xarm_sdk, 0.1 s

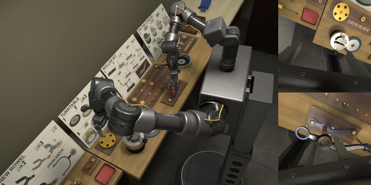R 374 -250 1025, 0 0 -100, 45 -90 0, 45. L 549 315 1230, 0 0 -100, 0 -100 0, 110. Base. Camera 34 868 2261, 32 -58 -75, -93 -36 -12
right.set_servo_cartesian([373.9, -249.8, 1024.7, 179.8, 0.0, 26.5])
right.set_gripper_position(345)
left.set_servo_cartesian([549.0, 315.2, 1230.1, 180.0, 0.1, 0.0])
left.set_gripper_position(850)
base.move(0.0, 0.0, 0.0)

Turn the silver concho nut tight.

right.set_servo_cartesian([374.0, -249.8, 1024.6, 179.8, 0.0, 57.0])
left.set_servo_cartesian([549.0, 315.3, 1229.9, 180.0, 0.1, 0.0])
